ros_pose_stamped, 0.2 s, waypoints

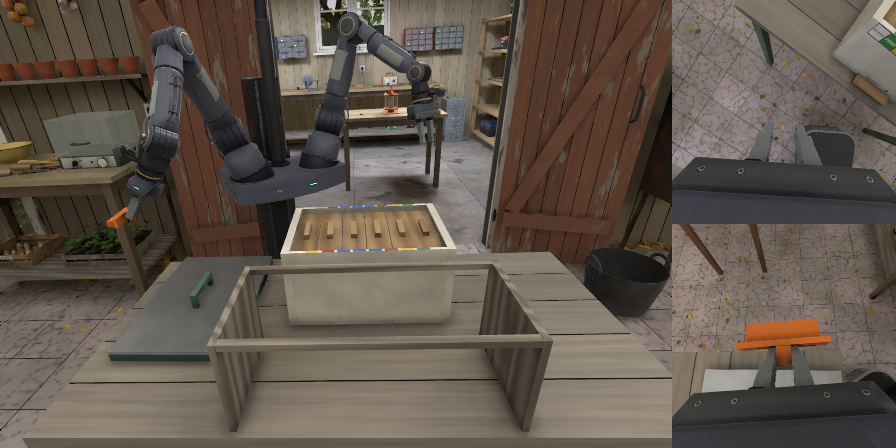R 324 -550 269, -25 -50 -83, -89 45 -1, 19. L 406 410 341, 26 0 -97, 0 -100 0, 28. Base. Camera 1404 -474 639, -81 41 -43, 47 88 -5
right_pose: {position: {x: 0.3244, y: -0.5501, z: 0.2689}, orientation: {x: 0.501, y: -0.814, z: 0.157, w: 0.249}}
right_gripper: {position: 0.0187}
left_pose: {position: {x: 0.4060, y: 0.4101, z: 0.3409}, orientation: {x: -0.992, y: 0.001, z: -0.129, w: 0.001}}
left_gripper: {position: 0.0279}
base: {forward: 0.0000, left: 0.0000, turn_left: 0.000}

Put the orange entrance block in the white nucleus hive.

right_pose: {position: {x: 0.3330, y: -0.4898, z: 0.2684}, orientation: {x: 0.567, y: -0.771, z: 0.174, w: 0.233}}
right_gripper: {position: 0.0003}
left_pose: {position: {x: 0.4060, y: 0.4101, z: 0.3410}, orientation: {x: -0.992, y: 0.001, z: -0.129, w: 0.000}}
